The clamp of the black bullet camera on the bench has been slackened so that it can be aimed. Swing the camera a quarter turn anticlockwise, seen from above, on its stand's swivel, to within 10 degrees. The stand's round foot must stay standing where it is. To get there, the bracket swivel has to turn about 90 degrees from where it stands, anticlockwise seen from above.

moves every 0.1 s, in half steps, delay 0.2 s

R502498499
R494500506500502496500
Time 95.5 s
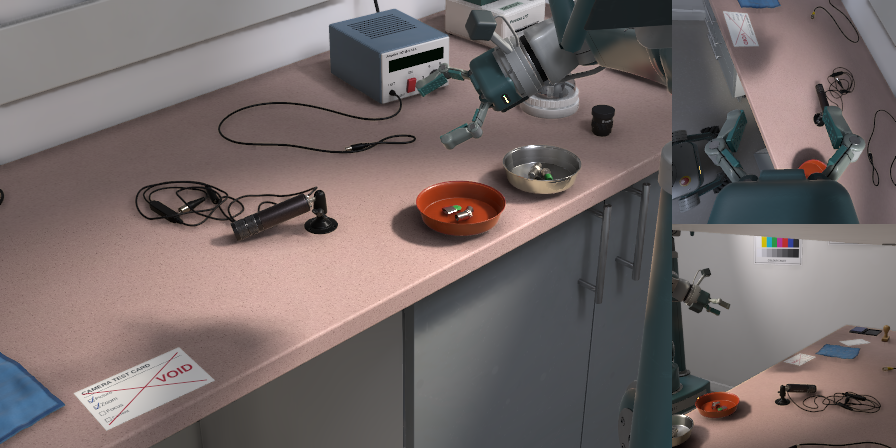C530 R518630540413549494472460587070

R481506518503502489494
R462518534504506479500
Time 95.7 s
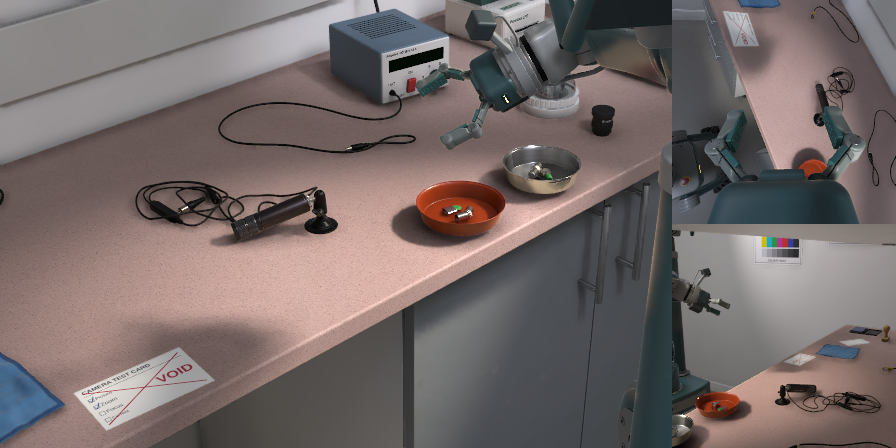C530 R518631540413550494472460587070

R442528548505510469495
R428536558507512461500
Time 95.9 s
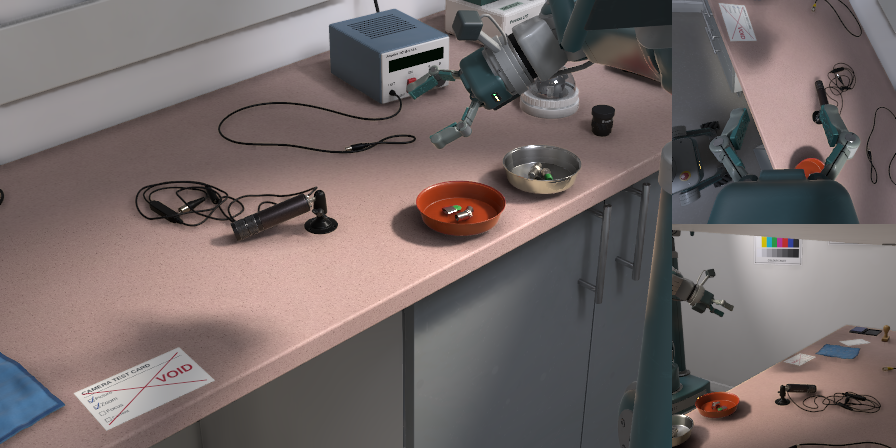C530 R514633544417556497470461587064

R422540561510512457495
R422544561510514457500
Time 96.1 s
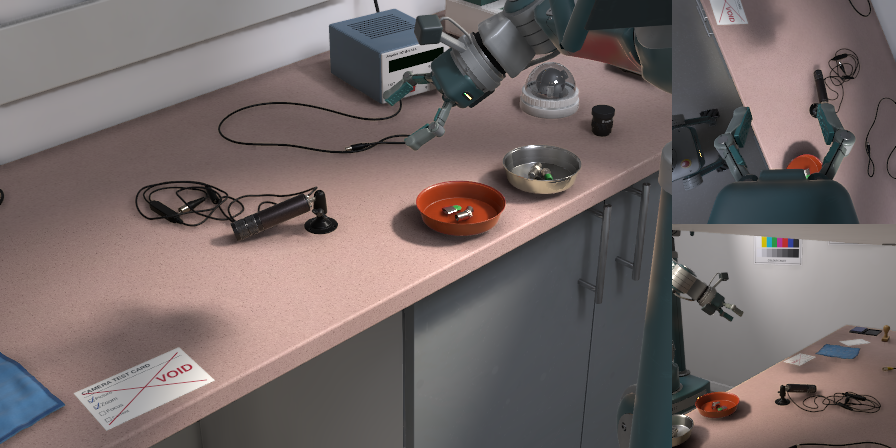C530 R506637550426568501468464588060

R424546560511514459495
R426550559513514458500
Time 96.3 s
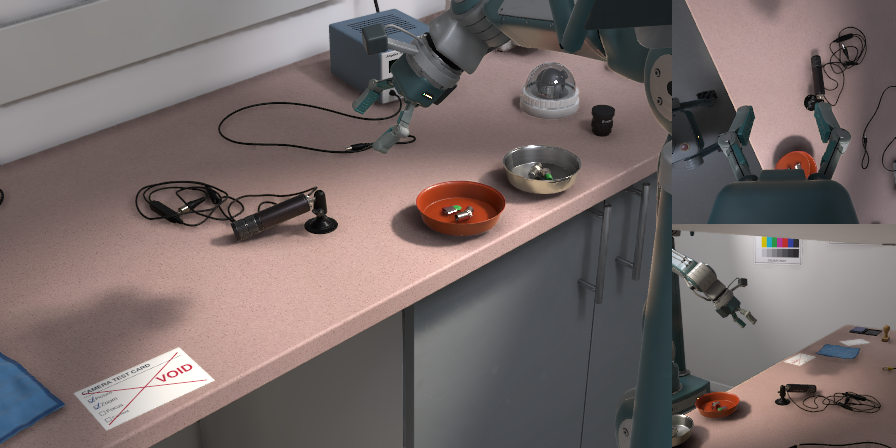C530 R497642556439579507466466588056

R429556560513516458497
R433560560515516459500
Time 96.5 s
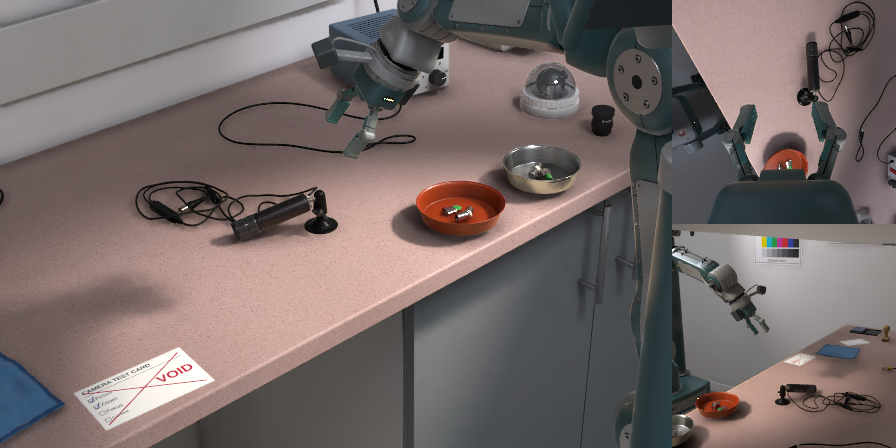C530 R487649565456589514465468588050

R438566560515516459500
R451570554515516461500
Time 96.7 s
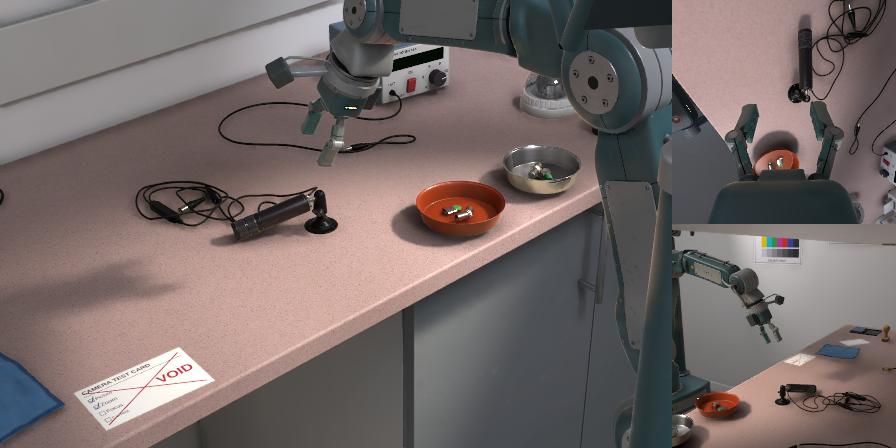C530 R481655570467592520465469588049

R466572550514514464500
R484558540513512471500
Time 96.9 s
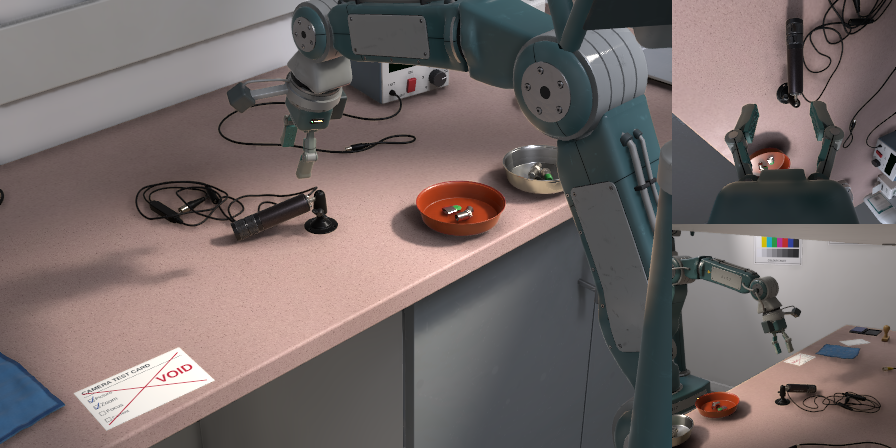C530 R475663576483595526466470589049

R499542526510508481500
R505522513506504490500
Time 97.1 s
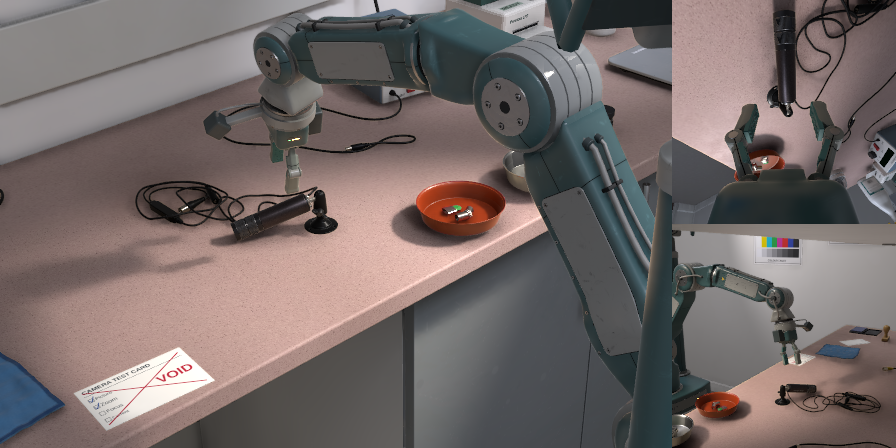C530 R472671581497595532466469589049

R505508504
hold
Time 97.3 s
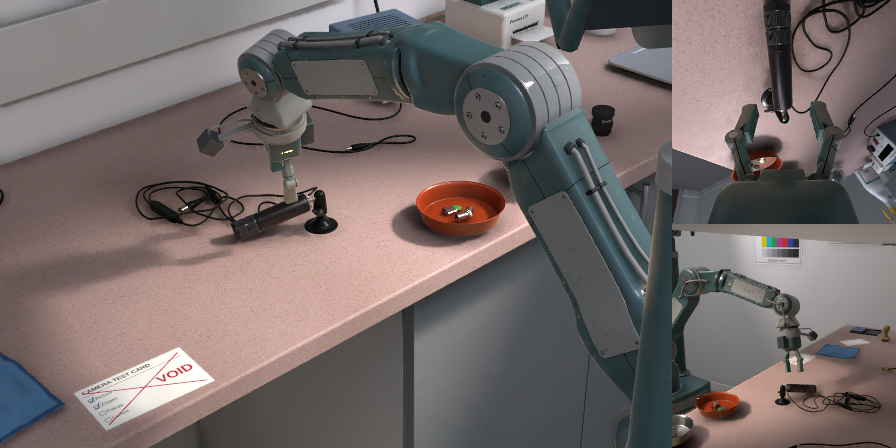C530 R473673582500594533466469589049

hold
hold
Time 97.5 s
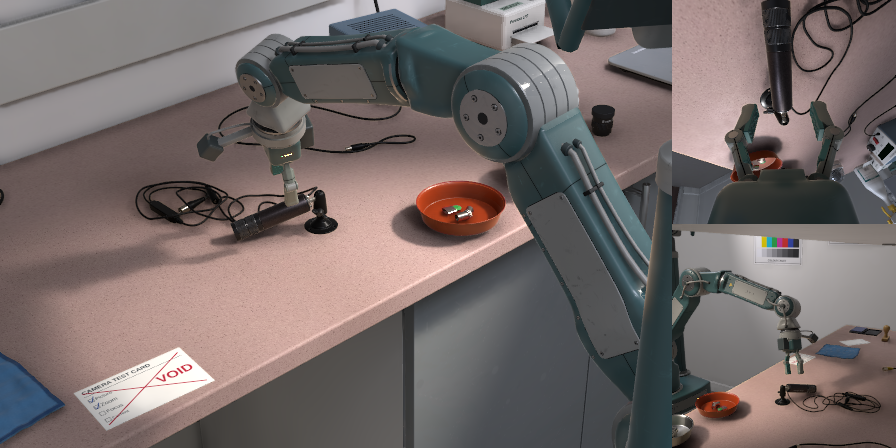C530 R473673582500594533466469589049

hold
R504496500
R506494499
R506494499
hold
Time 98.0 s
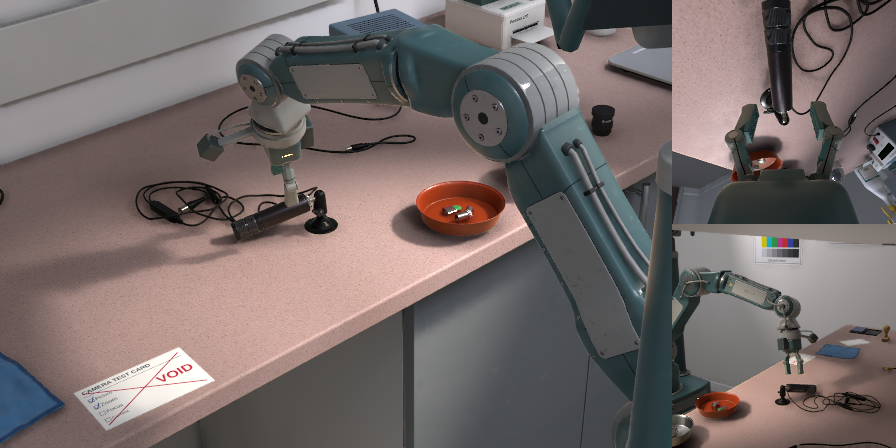C530 R473673582500594533466469589049

hold
R510512506
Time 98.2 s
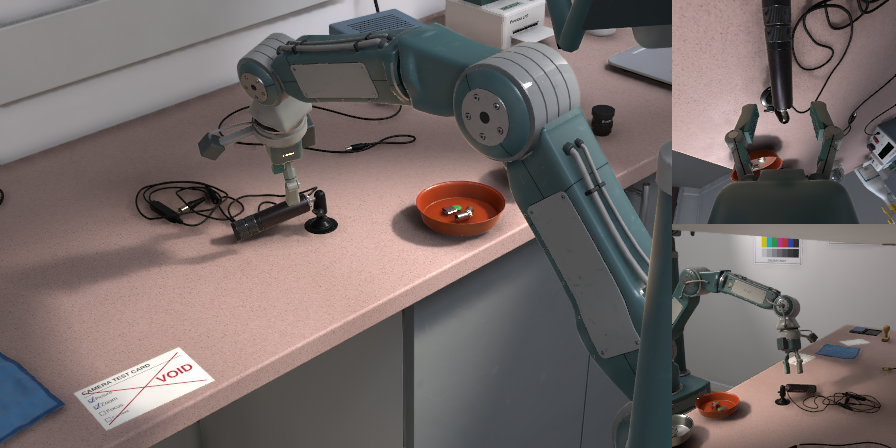C530 R473673582500594533466469589049

R517526513
R516534516
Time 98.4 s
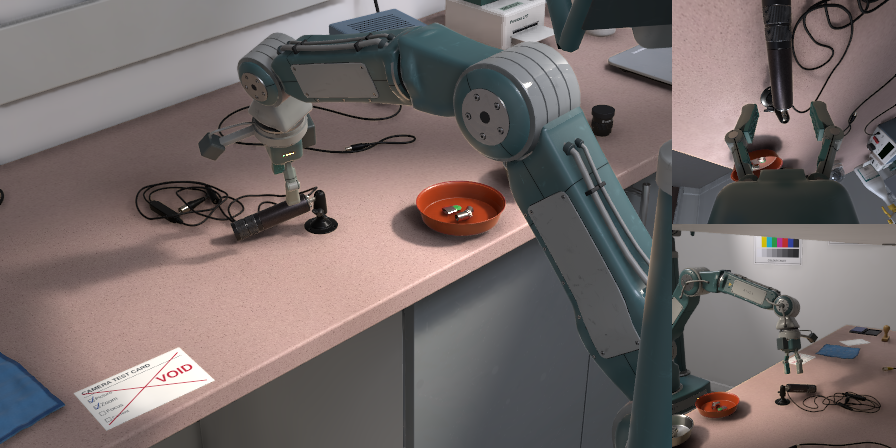C530 R473673582500594533466469589049

R513534514
R510534513
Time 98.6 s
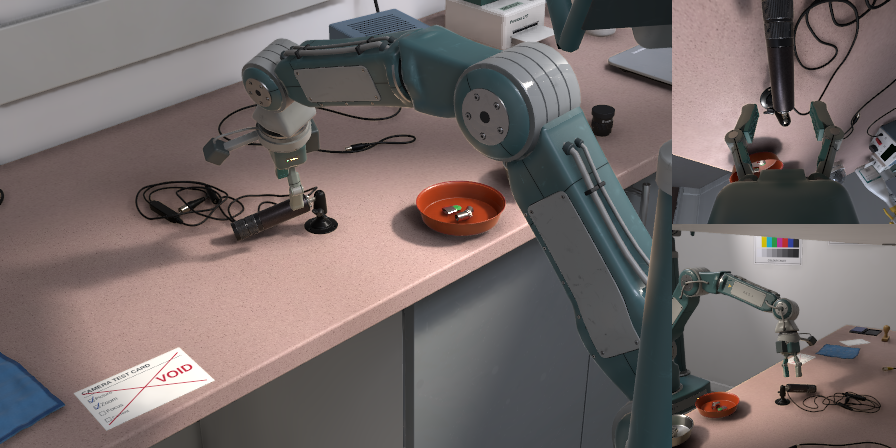C530 R475678584500594533466469589049

R507530512
R503522510
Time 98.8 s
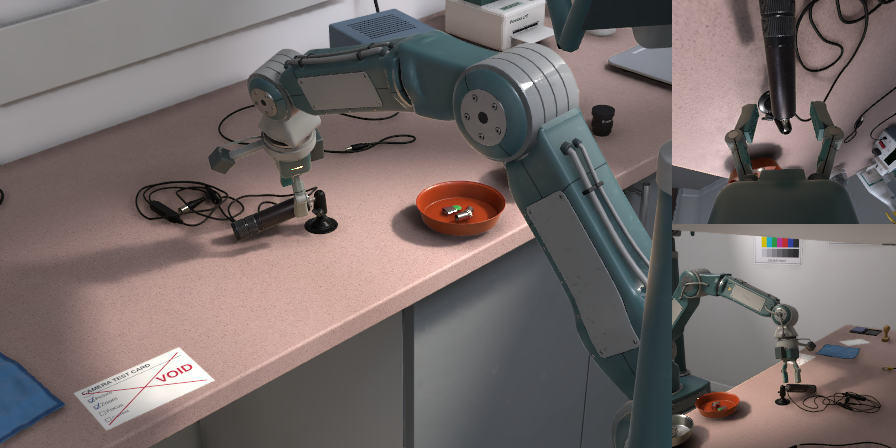C530 R476682586500594533466469589049

R503512505
hold
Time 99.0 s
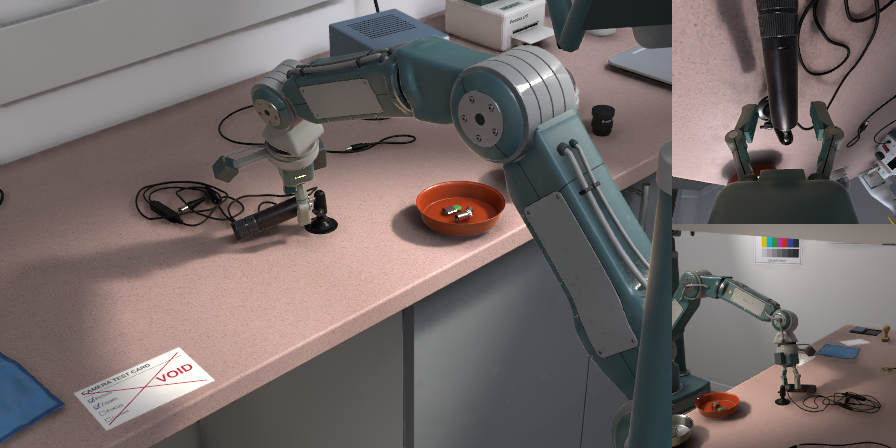C530 R476685586500594533466469589049

R502498499
R502498499500498500466
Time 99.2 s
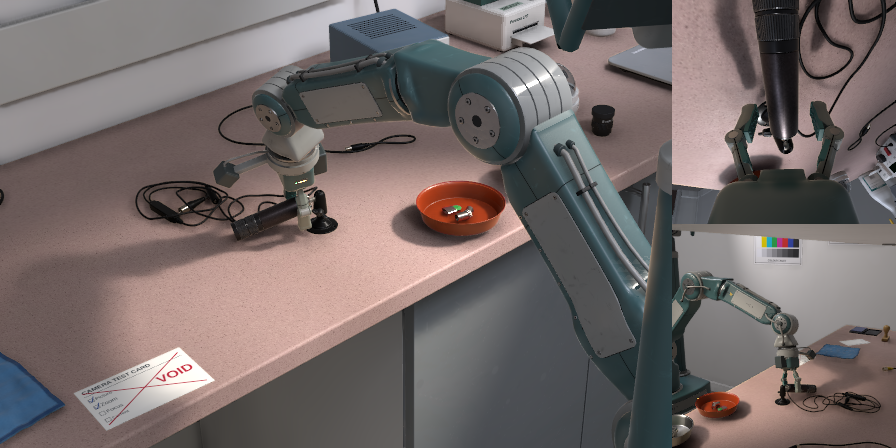C530 R476686587500594533466469589049

hold
R503496501500500500500
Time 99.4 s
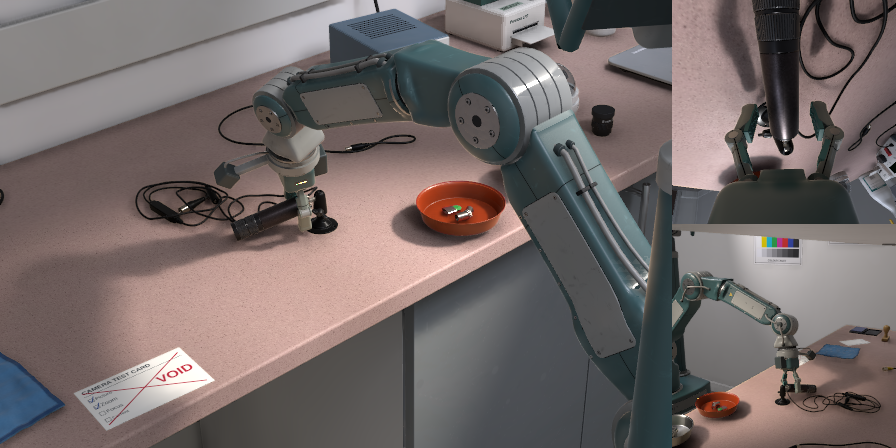C530 R476686587500594533466469589048

hold
hold
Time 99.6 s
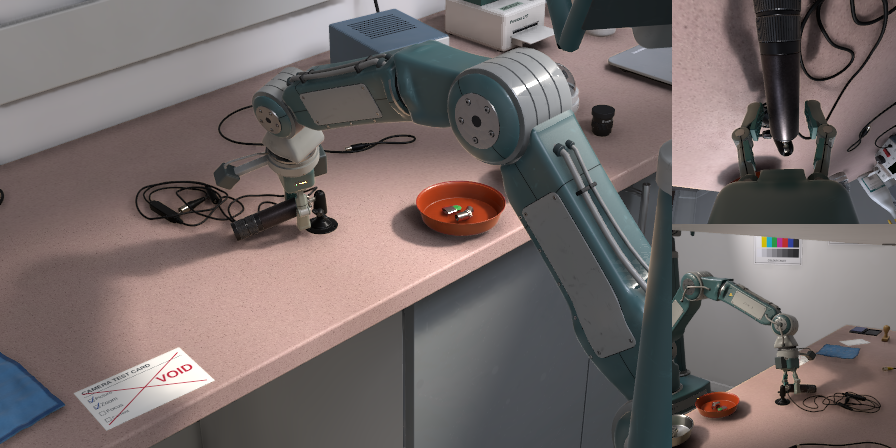C530 R476686587500594533465469589024

hold
hold
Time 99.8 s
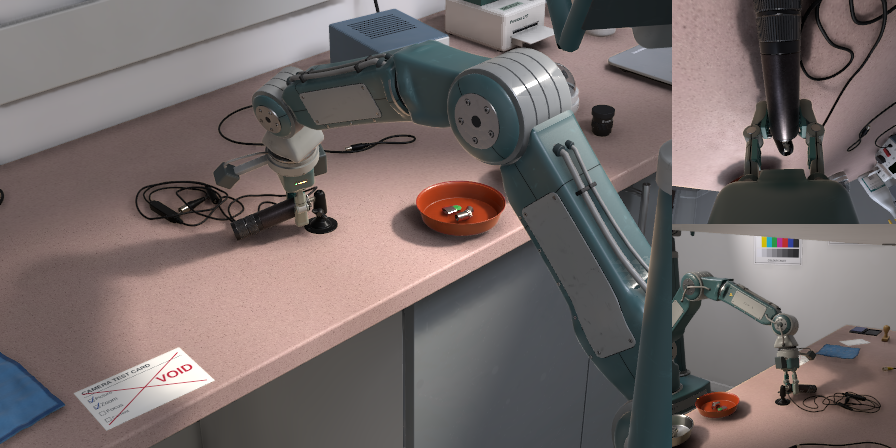C530 R476686587500594533465469589024

hold
R503506498
R503512498
R503514498500498500500
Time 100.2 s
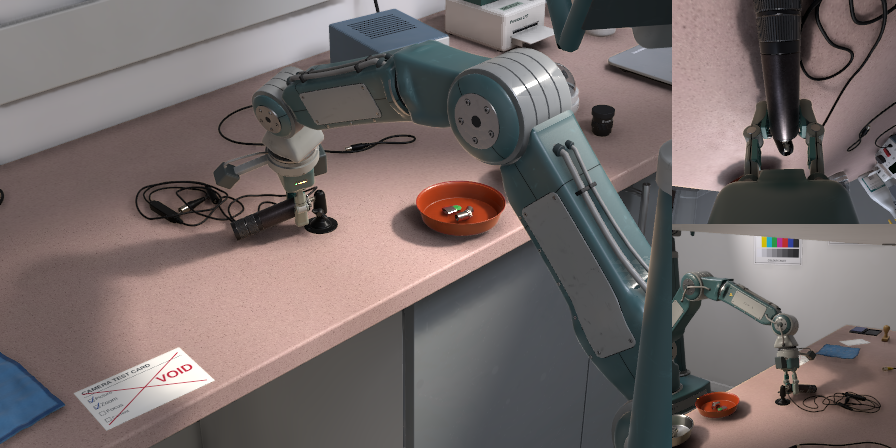C530 R476686587500594533465469588024

R502514496500494500500
R504514495499486498500
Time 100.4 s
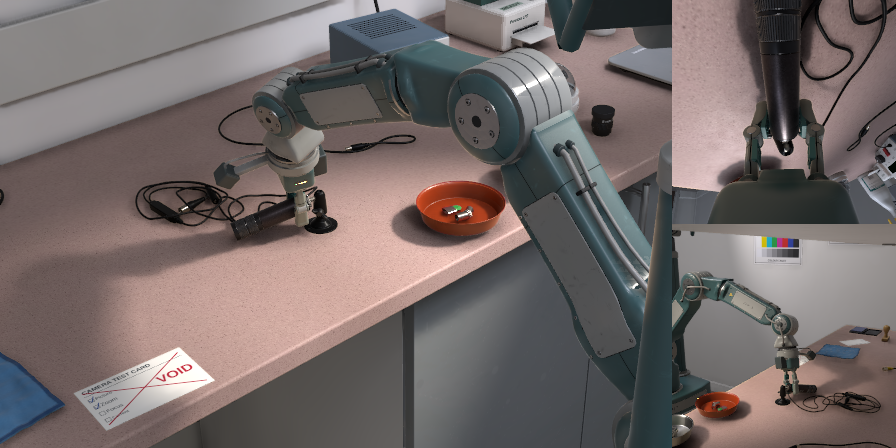C530 R476686587500594534465468588024

R505514493497480499500
R505514493497476499500
